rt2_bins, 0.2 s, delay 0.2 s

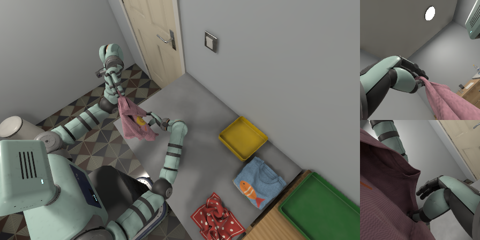R 443 131 244, -92 39 -4, 39 92 0, 38, tips 13 14 104, 18 65 105, 3 65 105. L 435 71 541, -25 -83 -50, 15 48 -86, 0, tips 11 -43 101, 21 -45 105, 2 -48 105. Base. Camera 407 -357 983, 23 42 -88, 77 -63 -11

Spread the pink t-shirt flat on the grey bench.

0 128 128 128 128 128 128 132 128 128 128 128 128 128 128 128 128 128 128 128 128 128 128 255 128 128 128 128 128 128 128 128 128 128 128 128
